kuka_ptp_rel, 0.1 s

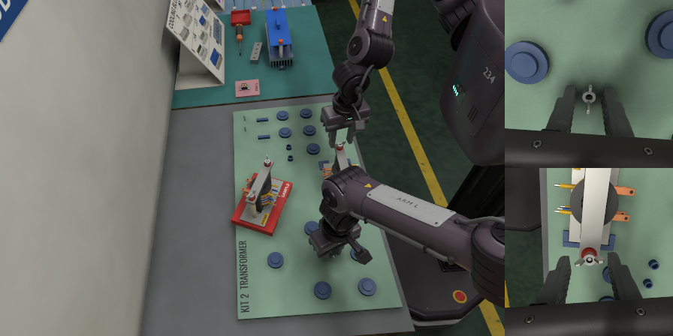R joints 138 13 -131 121 -44 28 -89, 385 -54 920, 0 0 -100, 98 19 0, 39. L joints 108 44 -126 108 -63 4 85, 448 215 805, 0 0 -100, 92 39 0, 28. Torso joints 658. Base. Camera 587 587 1659, 4 -61 -79, -100 4 -9

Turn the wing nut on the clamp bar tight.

R: PTP_REL {A1 -0.02, A2 0.18, A3 -0.12, A4 0.13, A5 0.21, A6 -0.25, A7 -11.69}
